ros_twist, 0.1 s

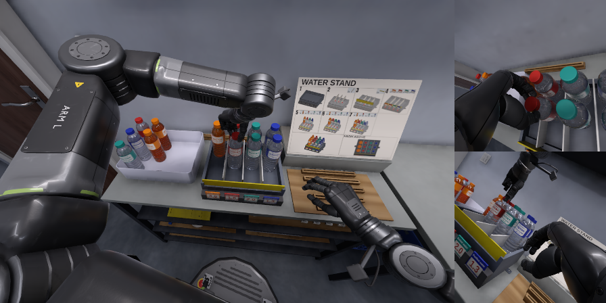R 386 -133 151, 52 49 -71, 52 48 71, 16, tips 15 31 124, 24 62 126, 6 62 126, -10 40 66, -21 39 60. L 489 131 225, 0 0 -100, -68 -73 0, 27, tips 14 -25 124, 24 -67 126, 6 -68 126, -10 -42 56, -22 -42 51. Base. Head 19 45. Camera 94 25 587, 63 23 -74, 32 -95 -2

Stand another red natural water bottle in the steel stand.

right_twist: {linear: {x: 0.000, y: 0.000, z: 0.000}, angular: {x: 0.00, y: 0.00, z: 0.00}}
right_gripper: {position: 0.016}
right_thumb: {thumb_x: 0.000, thumb_y: 0.000, thumb_z: 0.000}
right_index: {index_x: 0.000, index_y: 0.000, index_z: 0.000}
right_middle: {middle_x: 0.000, middle_y: 0.000, middle_z: 0.000}
right_ring: {ring_x: 0.000, ring_y: 0.000, ring_z: 0.000}
right_little: {little_x: 0.000, little_y: 0.000, little_z: 0.000}
left_twist: {linear: {x: 0.000, y: 0.000, z: 0.000}, angular: {x: 0.00, y: 0.00, z: 0.00}}
left_gripper: {position: 0.035}
left_thumb: {thumb_x: 0.000, thumb_y: 0.016, thumb_z: 0.000}
left_index: {index_x: 0.000, index_y: -0.016, index_z: 0.000}
left_middle: {middle_x: 0.000, middle_y: -0.022, middle_z: 0.000}
left_ring: {ring_x: 0.007, ring_y: 0.022, ring_z: 0.022}
left_little: {little_x: 0.000, little_y: 0.000, little_z: 0.000}
cmd_vel: {linear: {x: 0.000, y: 0.000}, angular: {z: 0.00}}
head: {pan: 0.00, tilt: 0.00}
